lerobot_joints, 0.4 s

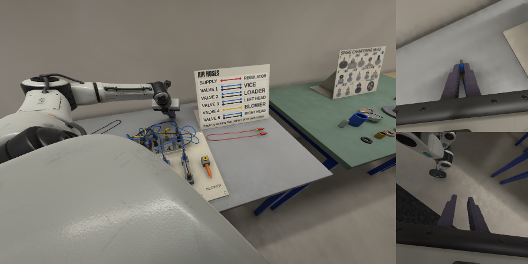R joints 103 107 -86 109 113 -105 99, 270 -461 195, 0 34 -94, 100 0 0, 27. L joints 16 85 -33 97 55 -58 -115, 459 605 25, 37 34 -87, 68 -73 0, 12. Torso joints 340. Base. Head 45 45. Camera 128 58 511, 50 50 -71, 71 -71 0
{"right_j1.pos": 103.5, "right_j2.pos": 106.6, "right_j3.pos": -86.1, "right_j4.pos": 109.4, "right_j5.pos": 112.5, "right_j6.pos": -105.0, "right_j7.pos": 98.6, "right_grip.pos": 21, "left_j1.pos": 16.3, "left_j2.pos": 84.9, "left_j3.pos": -32.8, "left_j4.pos": 97.2, "left_j5.pos": 54.8, "left_j6.pos": -58.4, "left_j7.pos": -115.3, "left_grip.pos": 10, "t1.pos": 340.1, "forward.pos": 0.0, "left.pos": 0.0, "turn_left.pos": 0.0, "pan.pos": 45.0, "tilt.pos": 45.1}

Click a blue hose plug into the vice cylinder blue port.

{"right_j1.pos": 103.5, "right_j2.pos": 106.6, "right_j3.pos": -86.1, "right_j4.pos": 109.4, "right_j5.pos": 112.5, "right_j6.pos": -105.0, "right_j7.pos": 98.5, "right_grip.pos": 21, "left_j1.pos": 17.5, "left_j2.pos": 97.1, "left_j3.pos": -31.8, "left_j4.pos": 101.9, "left_j5.pos": 71.3, "left_j6.pos": -56.0, "left_j7.pos": -113.5, "left_grip.pos": 0, "t1.pos": 340.1, "forward.pos": 0.1, "left.pos": 0.0, "turn_left.pos": 0.0, "pan.pos": 45.0, "tilt.pos": 45.1}
